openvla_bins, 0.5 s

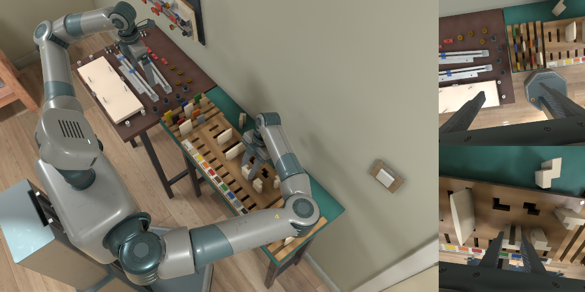R 110 97 1305, -21 68 70, 59 66 -46, 38. L -297 -284 1302, 6 54 84, 60 66 -46, 128. Base. Camera 1200, -6 -53 -84

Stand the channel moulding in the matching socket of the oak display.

128 131 132 128 128 128 56 128 128 128 128 128 128 255 128 128 128
